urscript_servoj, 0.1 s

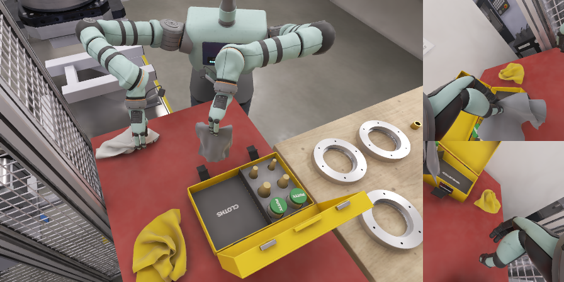R joints 106 83 -85 111 -123 72 -145, 558 -259 123, 0 0 -100, 100 5 0, 36, tips 13 15 105, 17 64 105, 3 63 105. L joints 130 41 -92 88 104 -77 93, 579 -29 218, 11 -3 -99, -98 17 -11, 0, tips 12 -31 105, 17 -42 105, 4 -43 106. Torso joints 194. Base. Camera 1039 -32 792, -59 0 -81, -5 100 3
servoj([1.8479, 1.4572, -1.4855, 1.9378, -2.1389, 1.2630, -2.5383]) # right
rq_move(142) # right
set_thumb([0.013, 0.015, 0.105]) # right
set_index([0.017, 0.064, 0.105]) # right
set_middle([0.003, 0.063, 0.105]) # right
servoj([2.2739, 0.7132, -1.6016, 1.5302, 1.8219, -1.3522, 1.6178]) # left
rq_move(255) # left
set_thumb([0.012, -0.031, 0.105]) # left
set_index([0.017, -0.042, 0.105]) # left
set_middle([0.004, -0.043, 0.106]) # left
set_torso([0.194])
set_base([0.000, 0.000, 0.0000])

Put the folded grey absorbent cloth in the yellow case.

rq_move(140) # right
set_thumb([0.012, 0.015, 0.105]) # right
servoj([2.2857, 0.6744, -1.6454, 1.4655, 1.8008, -1.3883, 1.7207]) # left
set_thumb([0.017, -0.062, 0.091]) # left
set_index([0.016, -0.023, 0.096]) # left
set_middle([0.004, -0.032, 0.100]) # left
